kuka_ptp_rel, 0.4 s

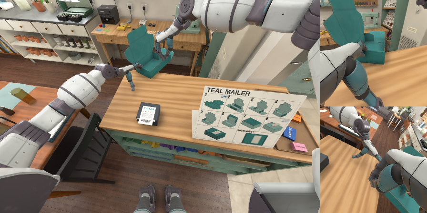R joints 106 30 -106 77 125 -55 -40, 753 -27 230, -11 -4 -99, 22 97 -6, 0, tips 20 55 151, 31 66 154, 6 70 152. L joints 46 42 -44 89 68 -42 22, 756 156 43, -1 -53 -85, -98 19 -11, 119, tips 21 44 130, 31 -168 124, 5 -156 134. Torso joints 559. Base. Head 0 56. Camera 110 -1 647, 56 0 -83, 0 -100 0

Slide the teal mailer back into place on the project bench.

R: PTP_REL {A1 -2.45, A2 -6.58, A3 -1.85, A4 -9.28, A5 -3.17, A6 8.37, A7 6.54}
R: GRIP(44.0)
R: SET_thumb({thumb_x -0.9, thumb_y -24.9, thumb_z 3.2})
R: SET_index({index_x 0.5, index_y 21.8, index_z 1.8})
R: SET_middle({middle_x 0.0, middle_y 14.4, middle_z 1.3})
L: PTP_REL {A1 -0.04, A2 0.03, A3 -0.04, A4 0.19, A5 -0.23, A6 -0.02, A7 0.25}
L: SET_index({index_x -1.4, index_y 7.9, index_z 4.4})
L: SET_middle({middle_x 0.2, middle_y -4.6, middle_z -4.2})
